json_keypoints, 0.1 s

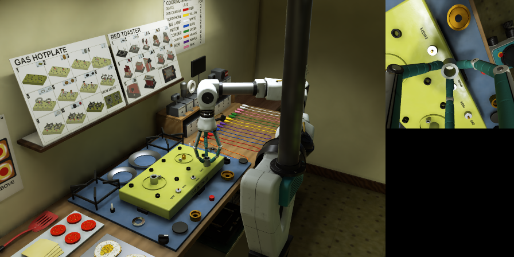R 419 -349 133, -1 0 -100, -57 82 0, 26, tips 0 -20 199, 17 10 199, -16 10 200. Base. Camera -216 776 914, 48 -76 -44, -85 -53 -1
{"arm": {"points": [419.9, -349.3, 252.7, 432.5, -368.4, 132.6, 406.1, -330.2, 132.8], "thumb": [0.0, -19.7, 199.3], "index": [17.4, 10.0, 199.2], "middle": [-16.5, 9.5, 199.6]}, "base": [0.0, 0.0, 0.000]}

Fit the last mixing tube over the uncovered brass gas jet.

{"arm": {"points": [490.4, -368.9, 253.2, 499.1, -381.9, 133.2, 481.1, -356.0, 133.2], "thumb": [0.0, -13.7, 198.3], "index": [10.4, 6.0, 197.2], "middle": [-9.5, 4.6, 197.6]}, "base": [0.1, -0.1, 0.000]}
